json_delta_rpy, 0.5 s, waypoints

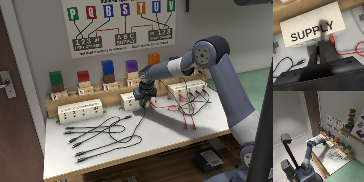R 634 198 49, 43 -1 -90, -2 -100 0, 11. Base. Camera -345 546 621, 86 -28 -43, -33 -94 -5

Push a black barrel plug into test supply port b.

{"arm": {"position": {"x": 8.5, "y": 0.7, "z": 0.2}, "rotation": {"roll": -0.1, "pitch": 0.1, "yaw": 0.5}, "grip": 0.00}, "base": {"forward": 0.0, "left": -0.1, "turn_left": 0.0}}
